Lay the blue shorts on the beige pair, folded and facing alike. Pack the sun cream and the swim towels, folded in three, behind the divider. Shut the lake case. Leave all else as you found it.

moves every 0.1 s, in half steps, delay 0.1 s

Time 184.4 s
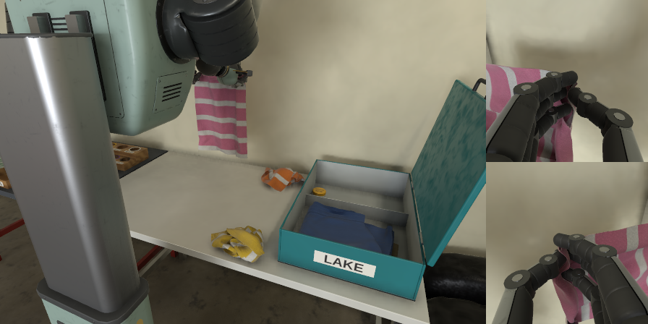C523 R498536529541530586487595473000t500492645i523494644m500508649r477495644e501450461 L451537552540531586513405528000t500510644i523503644m500493648r477500644e342506513

hold
hold
hold
hold
R503506515498500501500e504500499 L502504513498500501500
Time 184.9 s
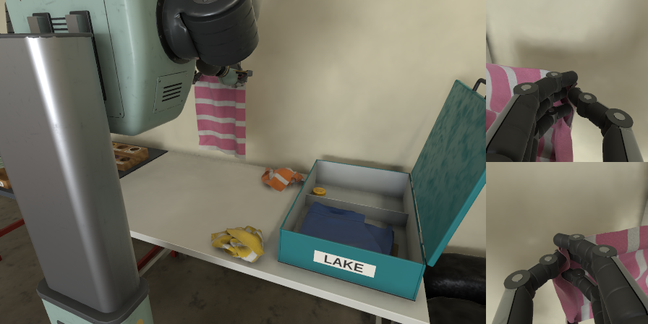C523 R498536529541530586487595473000t500492645i523494644m500508649r477495644e501450461 L451537552540531586513405528000t500510644i523503644m500493648r477500644e342506513

R504514534497500502500e513504501 L502514535497500502500
R504522551494500502500e522514504 L505520553495500503500
R506528561492500503500e530524508 L504524563492500503500
R507528566493500505500e544538511 L504526565492500503500
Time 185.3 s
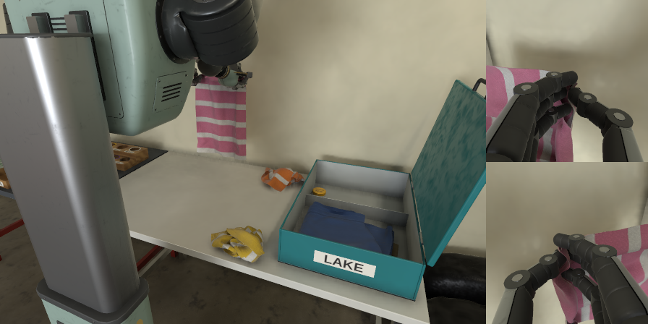C523 R499540539540534585486594469000t500492645i523494644m500508649r477495644e503452461 L451541561540534585514406531000t500510644i523503644m500493648r477500644e342503513

R505526567493500505500e555552513 L503528568494500502500
R506526564493498505500e555562513 L503528568495502503500
R506528564493498505500e545562513 L502526567493502505500
R507530566493500505500e526560513 L502528567492500503500
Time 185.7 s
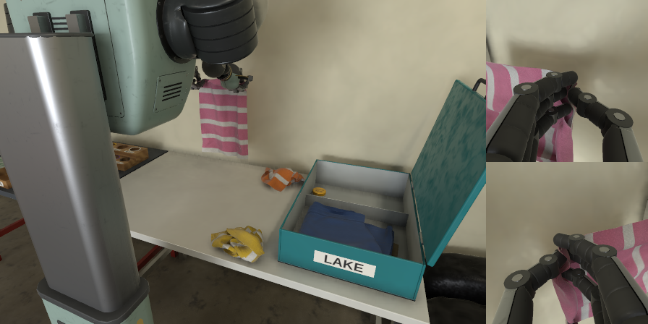C523 R500547554539539583483592464000t500492645i523494644m500508649r477495644e513462464 L451547577539539583517408536000t500510644i523503644m500493648r477500644e343502514

R505530567492500503500e503548515 L502528567492500503500
R503536564492498503500e493548517 L501536565493500505500
R500542553493498505500e499558516 L500542556493500505500
R499558534492500506500 L499556537492500503500
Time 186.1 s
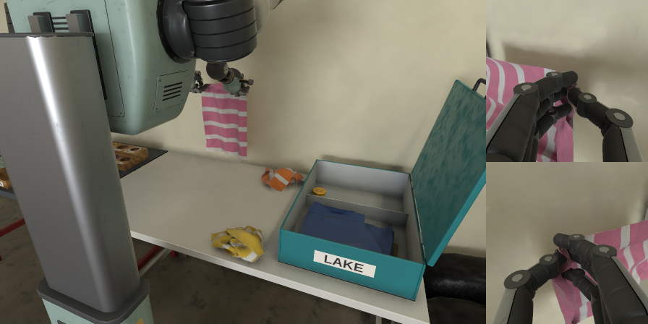C523 R501555569538545581481589459000t500492645i523494644m500508649r477495644e515473467 L452556593538545581519411541000t500510644i523503644m500493648r477500644e349503516

R501568516492500506500 L498564518492500503500
R496572498493498505500e501562512 L496570498492500503500
R493570483493500505500e508562504 L493570483493500505500
R490570468493500505500 L488570469493500505500
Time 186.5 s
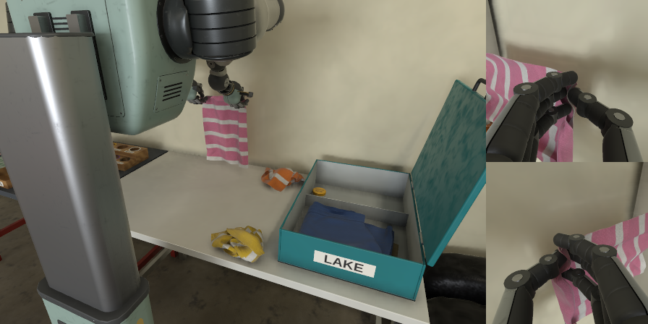C523 R500570573537551578478586454000t500492645i523494644m500508649r477495644e515485470 L451571596537551578521414547000t500510644i523503644m500493648r477500644e353508517

R485564461493498505500 L484564463492500503500
R481560455492500503500 L479560456492500503500
R477556450492500503500 L477556450492500503500e494512495
R475556447492500503500 L478554447492500503500
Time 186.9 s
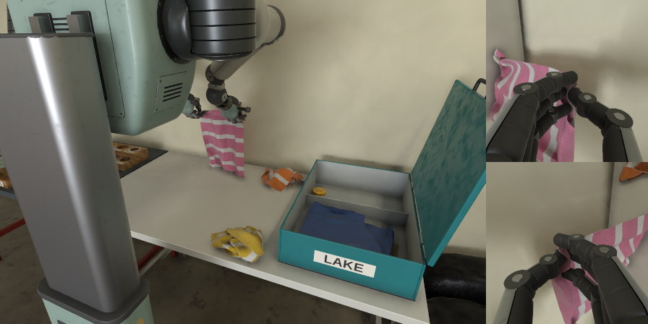C523 R496585565535556575476583449000t500492645i523494644m500508649r477495644e516494470 L447585588535556575524417551000t500510644i523503644m500493649r477500644e351513516

R480554446493500505500 L478554447493500505500
R479554449493500505500 L481554448493500505500
R479552449492500503500 L479552449493500505500
R478552447492500503500 L479554449492500503500
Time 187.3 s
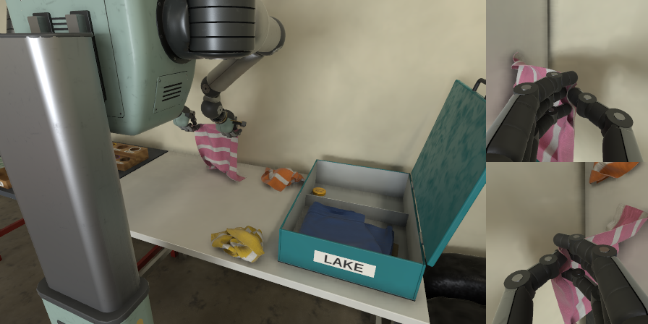C523 R491597554533561572474579445000t500492644i523494644m500508649r477495644e516501470 L442598577533562571526421556000t500510643i523503644m500492649r477500644e349516514

R478554447492500503500e490532500 L476554448492500503500
R476554448493500505500e490530500 L476552448492500503500
R476552448493500505500 L478552447492500503500
R478550444491500504500 L477552445493500505500
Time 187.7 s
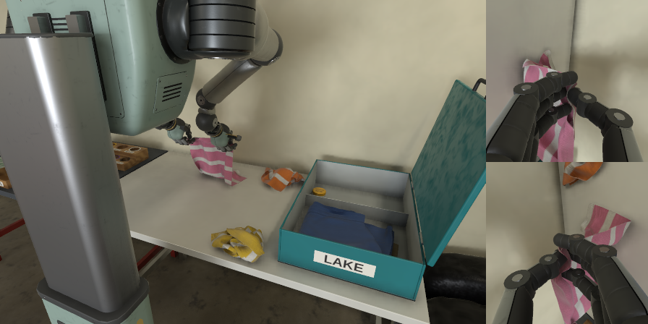C523 R486610543531566568472575440000t500492644i523494644m500508649r477495644e514508469 L437610566532566568527425561000t500510643i523503644m500492649r477500644e346520512

R477548443491500504500 L476550441493500505500
R475546442492500503500 L476544441492500503500
R471544440492500503500 L473544441491500504500
R471540437491500504500 L471542440492500506500
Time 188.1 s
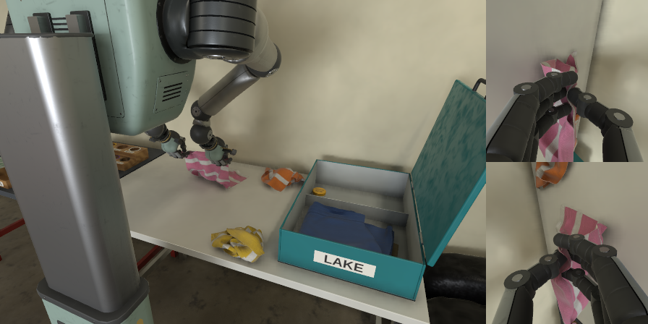C523 R481621531530571564470570435000t500492644i523494644m500508649r477495644e513516468 L431621554530571563530430565000t500510643i523503644m500492649r477501644e344524509

R473536441492500506500e489526495 L471538440492500506500e493508493
R472536439492500506500 L471536437491500504500e493506493
R470536436491500504500 L472534434491500504500
R471532437491500504500 L472532434491500504500
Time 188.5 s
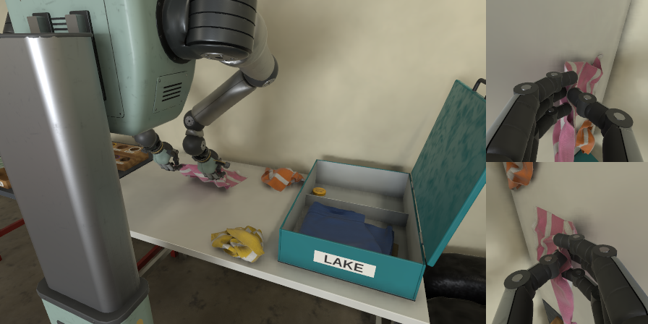C523 R474630517527576559468565431000t500492644i523494644m500508649r477495644e511522467 L425630540527577558532436570000t500510643i523503644m500492649r477501644e342526507

R472530434491500504500 L470530436491500504500
R471528433491500504500 L470528436491500504500
R469528434489500505500 L469528434489500505500
R470526436486500507500 L471526433487500506500
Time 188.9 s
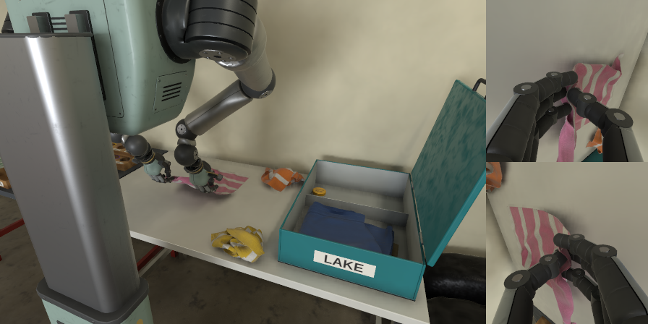C523 R467637503525581553466558426000t500492644i523494644m500508649r477495644e510530464 L418637526525582552534442574000t500510643i523503644m500492649r477501644e339528504

R471524433484500509500 L471526433484502509500
R469522431483500507500e492522491 L469524431482502510500e492500496
R471520433483500507500e490520492 L469520434483500507500e494500495
R470520436483500507500e493520490 L468518437483500507500
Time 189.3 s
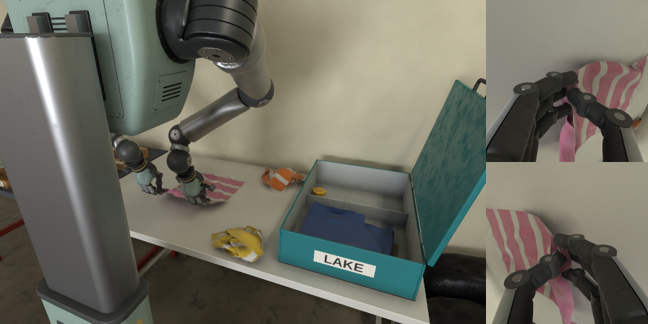C523 R460643488520588543463547420000t500492644i523494644m500508649r477495644e508536462 L411643512520589542538454580000t500510643i523503644m500492649r477501644e336529502

R473518441486500507500e496518491 L472516439486500507500
R477514450487500506500 L479514449487500506500
R484510463489500505500 L483512461489500505500
R491504477 L492504478
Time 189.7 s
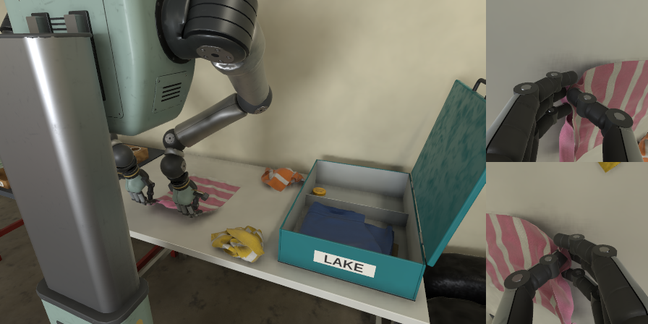C523 R454647477515593533461536415000t500492644i523494644m500508649r477495644e507540459 L405647500516593532539464585000t500509643i523503644m500492649r477501644e335530500

L499500491
hold
hold
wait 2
R503500501 L503500501
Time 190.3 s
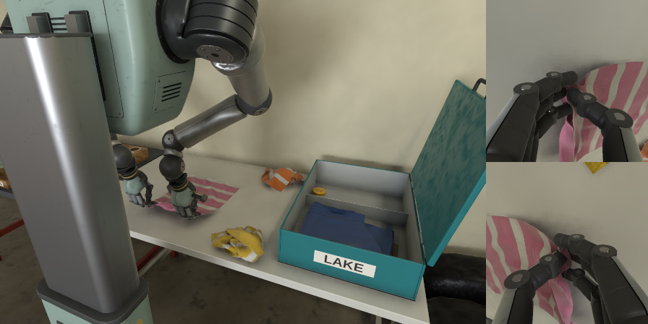C523 R453647475515594531460535415000t500492644i523494644m500508649r477495644e507541459 L404647498515594531540466585000t500509643i523503644m500492649r477501644e334531500

R504500502
hold
hold
hold
R500502493495500503500t500508496i500504501m500490496r500503501 L497502495495500503500t500494498i500497501m500508496r500498501
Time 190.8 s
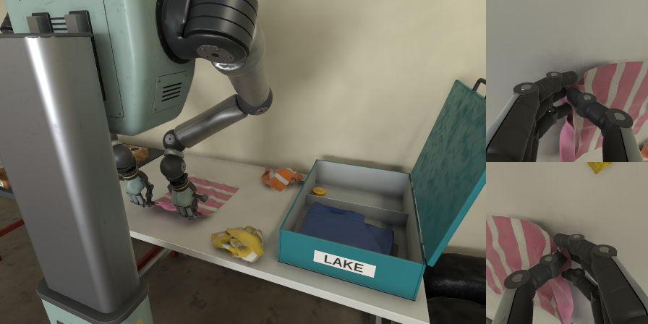C523 R454647476515594531460535415000t500492644i523494644m500508649r477495644e507541459 L405647499515594531540466585000t500509643i523503644m500492649r477501644e335531500

R500506490487500506500t500492500i500519504m500506499r500519504 L495506493487500506500t500508501i500484503m500493499r500483503
R500508490486500507500t500477501i500532504m500520499r500531504 L495508493486500507500t500524502i500471503m500481499r500474503
R499508491486500507500t500471501i500534502m500525498r500533502 L497508492486500507500t500529502i500467502m500475499r500471502
R499508491485500506500t500474501 L497508492486500507500t500524500
